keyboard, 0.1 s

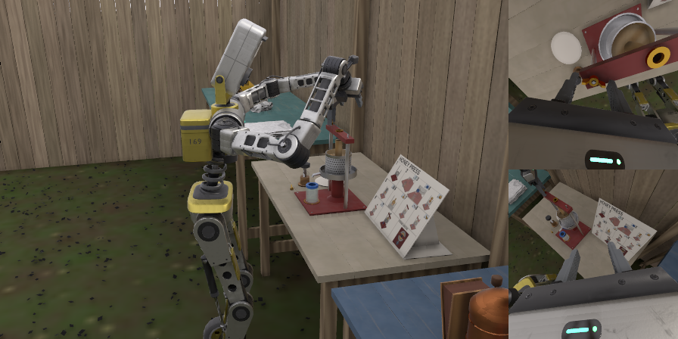R 316 362 1675, 37 66 65, 87 0 -50, 52. L 347 583 2304, 1 100 0, -39 1 -92, 53. Base. Camera 946, -1 33 94, 100 3 0

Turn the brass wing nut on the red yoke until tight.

L> z3
